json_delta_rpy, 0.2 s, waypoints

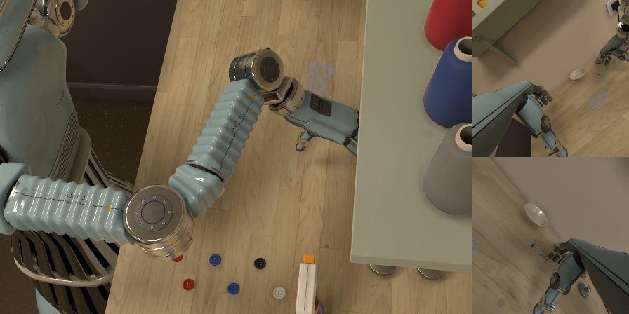R 630 54 43, -14 -18 -97, 99 4 -15, 108, tips 16 23 126, 25 155 127, 7 155 127, -11 156 122, -28 156 103. L 463 380 191, 0 0 -100, -100 0 0, 108, tips 16 -23 126, 25 -155 127, 6 -155 127, -11 -156 122, -28 -156 103. Camera 706 -596 1168, -20 47 -86, 98 18 -13

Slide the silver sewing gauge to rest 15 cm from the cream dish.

{"right": {"position": {"x": -0.7, "y": 0.6, "z": -7.9}}, "left": {"position": {"x": 0.0, "y": 0.1, "z": -0.1}}}
